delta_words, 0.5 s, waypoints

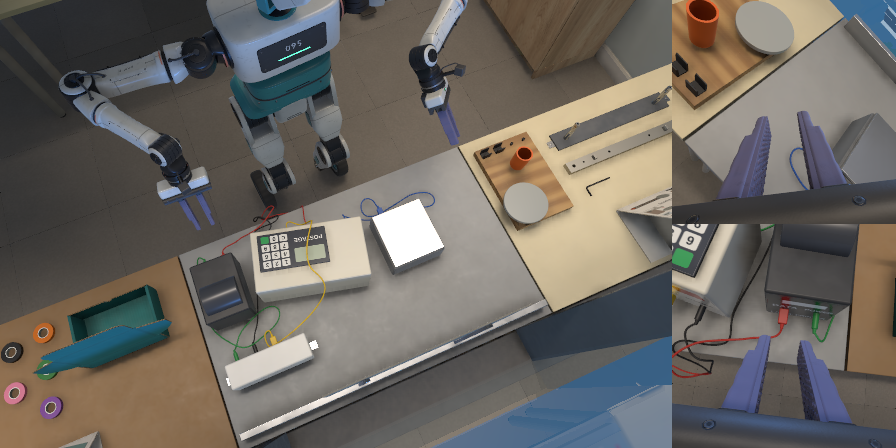R -392 1259 463, 15 91 -39, -93 0 -37, 30. L 334 1244 722, 44 72 -53, -27 -46 -85, 30. Base. Camera 1458, -1 94 34, 100 1 0

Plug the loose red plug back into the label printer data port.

done
